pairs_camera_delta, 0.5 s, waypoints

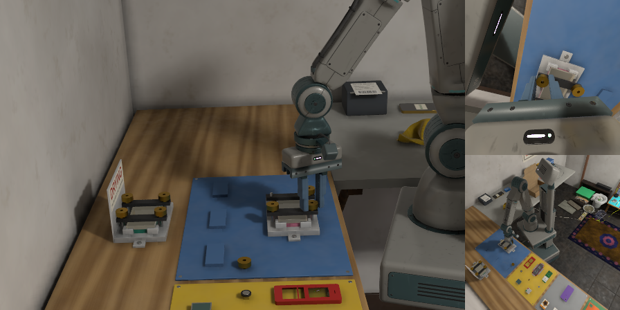R 161 96 1396, 5 92 38, -93 18 -32, 25. Camera 1484, -5 -92 -38

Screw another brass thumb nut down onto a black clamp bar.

position x=+0 y=+0 z=+0 rotation rx=+3.1 ry=+60.7 rz=+25.0 grip=-10
